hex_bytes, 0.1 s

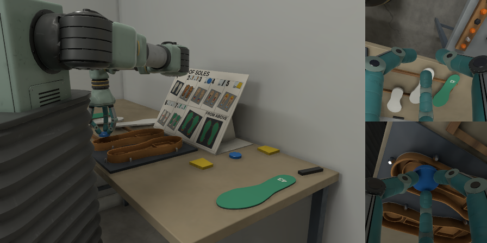R -285 303 1039, 1 100 0, 83 -1 55, 25, tips 0 -20 146, 19 10 147, -18 10 147. L -620 130 1102, 0 100 0, -99 0 12, 29, tips 0 23 146, 20 -11 147, -19 -11 147. Base. Camera 1176, 0 26 97, 100 1 0

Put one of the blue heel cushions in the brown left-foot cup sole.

7F87F880D800800800EDE800800800800800800800800800800800800800800800C9F800800800800800800800800800800800800
